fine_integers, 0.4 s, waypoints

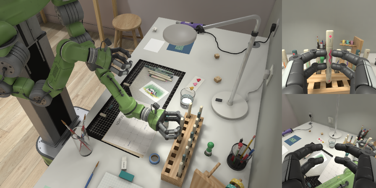R 504 18 313, 74 52 -42, 57 -82 0, 26, tips 18 -21 131, 18 21 130, -18 21 130, -18 -21 131. L 785 -106 149, 100 -9 0, -9 -100 1, 8, tips 18 12 130, 18 -12 129, -18 -12 130, -18 13 130. Base. Camera 887 -674 973, -30 61 -73, 91 41 -4
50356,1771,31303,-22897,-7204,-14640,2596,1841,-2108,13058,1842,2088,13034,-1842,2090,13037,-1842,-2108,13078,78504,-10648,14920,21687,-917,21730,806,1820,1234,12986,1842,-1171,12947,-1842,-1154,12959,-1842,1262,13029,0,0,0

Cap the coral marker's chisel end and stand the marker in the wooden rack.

50223,1882,31370,-22887,-7234,-14646,2594,1841,-2105,13058,1842,2156,13041,-1842,2095,13028,-1842,-2143,13122,78939,-10723,14838,21708,-899,21729,0,1834,-168,11995,1842,1021,11359,-1842,1070,11447,-1842,-1110,11408,7,-8,-2
